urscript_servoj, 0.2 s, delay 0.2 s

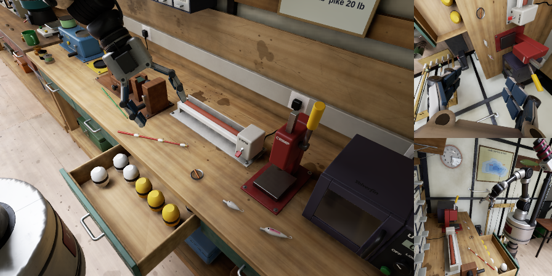R joints -11 12 113 -42 58 -26, 468 -62 1258, 18 -54 -82, 83 -36 42, 100. Torso joints 203. Camera 224 -495 1616, 49 55 -68, 75 -66 0
servoj([-0.1934, 0.2083, 1.9697, -0.7298, 1.0112, -0.4555])
rq_move(43)
set_torso([0.203])

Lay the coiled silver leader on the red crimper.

servoj([-0.0958, 0.2652, 2.0161, -0.5893, 0.7362, -0.3512])
rq_move(62)
